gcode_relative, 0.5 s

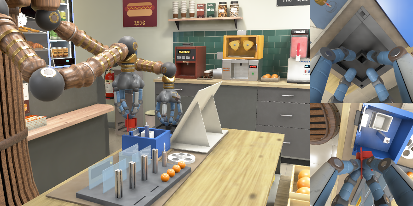R 579 -95 191, 0 -1 -100, 69 -73 1, 4, tips 0 -12 178, 12 0 178, 1 12 178, -12 -1 178. L 701 336 61, 0 0 -100, -24 -97 0, 40, tips 0 30 179, 30 0 179, 0 -30 179, -30 0 179. Base. Camera 890 -1460 493, -14 97 -18, 99 14 -1

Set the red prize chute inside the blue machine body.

T1 G91 G1 X-13.2 Y28.4 Z-11.3 A0.3 B0.1 C-13.1 S0.0
T2 G91 G1 X0.0 Y0.4 Z-0.1 A0.0 B0.0 C0.0 S40.6
